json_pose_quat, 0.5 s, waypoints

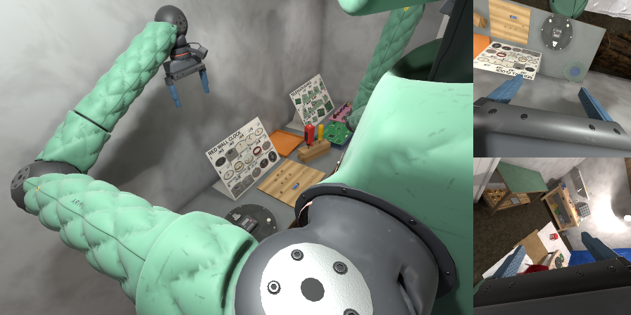R 34 -605 752, -91 -8 -41, -42 25 87, 110. L 687 -76 630, 0 0 -100, 0 100 0, 110. Base. Camera 69 314 888, 61 -52 -60, -72 -67 -16
{"right": {"position": [0.034, -0.605, 0.752], "rotation": [0.448, 0.531, -0.652, -0.304], "gripper": 0.110}, "left": {"position": [0.687, -0.076, 0.630], "rotation": [0.000, 0.000, -1.000, 0.000], "gripper": 0.110}, "base": [0.000, 0.000, 0.000]}

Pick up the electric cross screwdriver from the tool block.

{"right": {"position": [0.119, -0.573, 0.799], "rotation": [0.626, 0.376, -0.642, -0.233]}, "left": {"position": [0.688, -0.075, 0.630], "rotation": [0.001, 0.000, -1.000, -0.001]}}
